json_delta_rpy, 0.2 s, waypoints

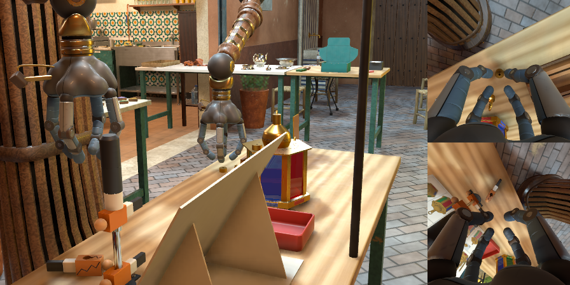R 416 -427 238, 0 0 -100, -25 97 0, 40, tips 0 -30 179, 29 0 179, 0 29 179, -30 0 179. L 398 226 58, 0 0 -100, -33 94 0, 43, tips 0 31 179, 31 0 179, 0 -31 178, -31 0 179. Base. Camera 1033 -1124 474, -43 87 -24, 90 44 -2

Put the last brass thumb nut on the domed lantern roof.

{"right": {"position": {"x": 0.3, "y": -0.3, "z": -0.2}, "thumb": {"thumb_x": 0.0, "thumb_y": -0.1, "thumb_z": 0.0}, "index": {"index_x": 0.4, "index_y": 0.0, "index_z": 0.2}, "middle": {"middle_x": 0.0, "middle_y": 0.4, "middle_z": 0.2}, "ring": {"ring_x": -0.4, "ring_y": 0.0, "ring_z": 0.2}}, "left": {"position": {"x": 1.9, "y": 1.3, "z": -23.3}, "grip": 0.18, "thumb": {"thumb_x": 0.0, "thumb_y": -4.0, "thumb_z": 0.0}, "index": {"index_x": -5.0, "index_y": 0.0, "index_z": 0.0}, "middle": {"middle_x": 0.0, "middle_y": 4.0, "middle_z": 0.0}, "ring": {"ring_x": 5.0, "ring_y": 0.0, "ring_z": 0.0}}}
